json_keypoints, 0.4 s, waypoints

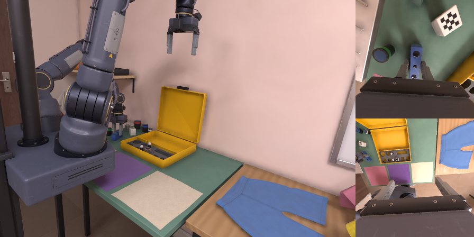R 434 -250 537, 0 0 -100, 0 -100 0, 110. L 502 245 36, 0 0 -100, 38 -92 0, 32. Base. Camera -272 -771 502, 78 57 -27, 60 -79 8
{"right": {"points": [433.9, -250.0, 657.2, 433.7, -184.9, 537.3, 433.6, -314.9, 537.2]}, "left": {"points": [502.9, 244.9, 155.5, 512.4, 220.9, 35.4, 492.3, 269.3, 35.6]}, "base": [0.0, 0.0, 0.000]}

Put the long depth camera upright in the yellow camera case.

{"right": {"points": [433.9, -250.2, 657.2, 433.6, -185.0, 537.3, 433.6, -315.0, 537.2]}, "left": {"points": [502.5, 245.1, 155.5, 510.5, 225.5, 35.5, 494.2, 264.7, 35.5]}, "base": [0.1, 0.0, 0.000]}
